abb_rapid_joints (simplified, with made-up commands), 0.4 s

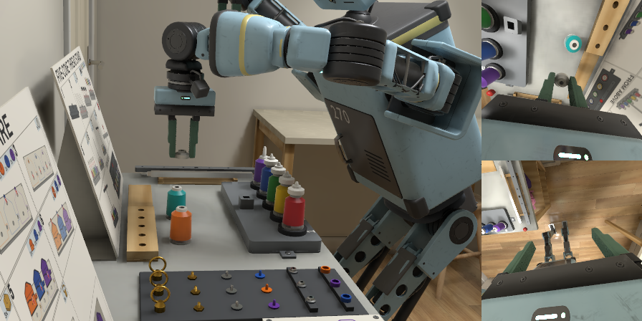R joints 160 34 -90 100 -52 105 -109, 406 -148 336, 0 0 -100, 0 -100 0, 110. L joints 135 35 -103 80 -77 88 -53, 592 229 114, 0 0 -100, 99 -12 0, 27. Torso joints 382. Base. Camera 821 1285 383, -30 -92 -25, -95 30 7
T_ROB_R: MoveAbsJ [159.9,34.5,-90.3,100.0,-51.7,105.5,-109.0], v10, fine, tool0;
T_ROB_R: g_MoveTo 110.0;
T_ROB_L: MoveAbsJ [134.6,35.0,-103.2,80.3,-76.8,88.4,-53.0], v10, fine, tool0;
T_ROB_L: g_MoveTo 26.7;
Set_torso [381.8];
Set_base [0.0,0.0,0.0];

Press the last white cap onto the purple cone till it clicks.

T_ROB_L: MoveAbsJ [140.5,42.5,-102.1,102.5,-73.5,89.6,-38.4], v300, fine, tool0;
T_ROB_L: g_MoveTo 15.7;
Set_base [0.0,0.1,0.0];
